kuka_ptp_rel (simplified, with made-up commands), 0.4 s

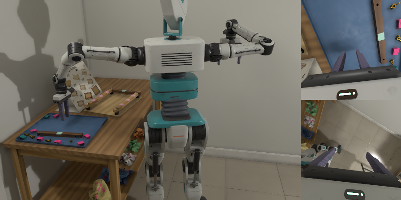R joints 51 93 -28 119 -76 109 -150, 311 -428 1076, 0 0 -100, 0 -100 0, 128. L joints 53 113 -99 88 110 -48 -147, 144 680 822, 0 0 -100, -92 39 0, 42. Torso joints 392. Base. Camera -1628 279 1623, 92 -8 -38, -9 -100 -3

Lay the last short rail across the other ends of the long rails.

R: PTP_REL {A1 -0.11, A2 -0.55, A3 0.01, A4 -0.35, A5 -0.41, A6 0.25, A7 -0.02}
L: PTP_REL {A1 -0.07, A2 -0.14, A3 0.08, A4 -0.09, A5 -0.09, A6 -0.08, A7 0.12}
SET_base({forward -30.2, left -2.5, turn_left 8.94})
